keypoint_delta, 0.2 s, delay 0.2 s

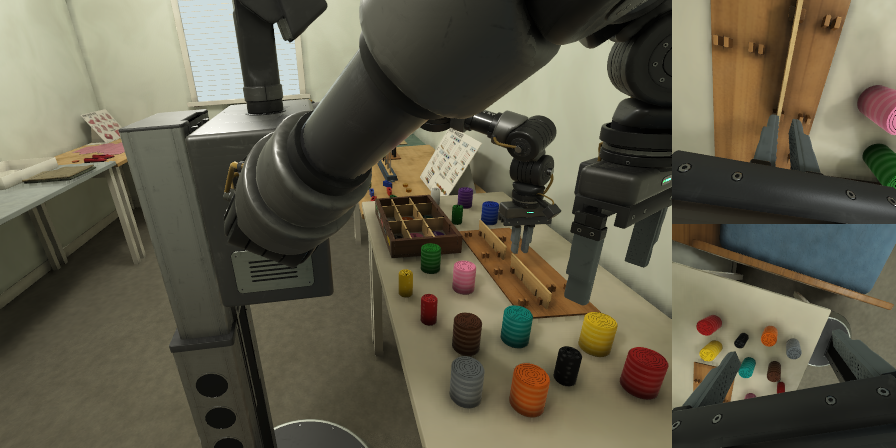R 277 228 347, 0 100 0, -86 0 -52, 110. L 438 479 858, 0 100 0, -100 0 1, 14. Base. Camera 571, -3 41 91, 100 7 0

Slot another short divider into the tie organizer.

R500500501 L506507491502501499502500502 B500500500
